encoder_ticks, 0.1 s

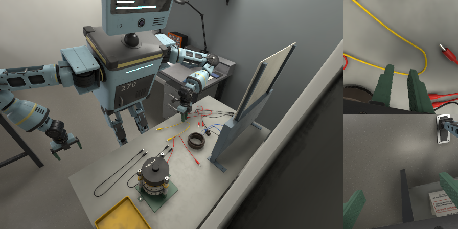R joints 86 109 -147 130 -164 32 -119, 30 -447 716, -1 2 -100, 0 100 2, 110. L joints 102 55 -114 135 54 -72 97, 333 227 818, 12 1 -99, -16 99 -1, 22. Torso joints 444. Base. Camera 809 -444 1563, -50 56 -66, 69 72 9
3023,3283,374,3528,180,2410,692,110,3212,2679,748,3587,2667,1227,3152,22,444,0,0,2048

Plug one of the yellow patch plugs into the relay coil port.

3020,3287,379,3530,181,2410,689,110,3232,2641,714,3602,2608,1249,3067,22,443,0,0,2048
